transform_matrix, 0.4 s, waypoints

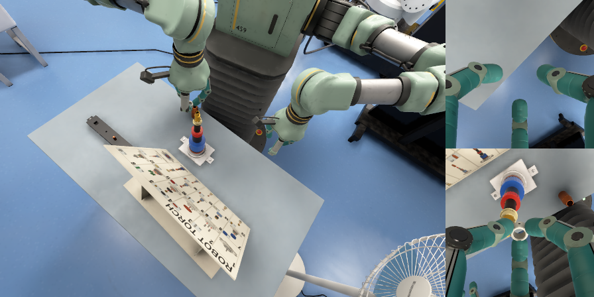R 441 -61 284, 0 0 -100, -98 -22 0, 13, tips 0 -16 147, 13 7 146, -12 7 146. L 396 203 199, -1 0 -100, -56 -83 1, 41, tips 0 28 146, 25 -14 146, -25 -14 146. Base. Camera 746 103 744, -43 -6 -90, -39 91 12
right matrix: 0.217 -0.976 -0.003 0.441 -0.976 -0.217 -0.003 -0.061 0.002 0.004 -1.000 0.284; gripper: 0.013; thumb: 0.000 -0.016 0.147; index: 0.013 0.007 0.146; middle: -0.012 0.007 0.146
left matrix: 0.830 -0.558 -0.010 0.396 -0.558 -0.830 0.000 0.203 -0.008 0.006 -1.000 0.199; gripper: 0.041; thumb: 0.000 0.028 0.146; index: 0.025 -0.014 0.146; middle: -0.025 -0.014 0.146
base: 0.000 0.000 0.000

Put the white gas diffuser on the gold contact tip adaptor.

right matrix: 0.218 -0.976 0.004 0.442 -0.976 -0.218 -0.002 -0.036 0.003 -0.003 -1.000 0.275; gripper: 0.000; thumb: 0.000 -0.009 0.144; index: 0.006 0.002 0.142; middle: -0.005 0.003 0.142
left matrix: 0.830 -0.558 -0.010 0.396 -0.558 -0.830 -0.001 0.203 -0.008 0.006 -1.000 0.199; index: 0.025 -0.015 0.146
base: 0.000 0.000 0.001
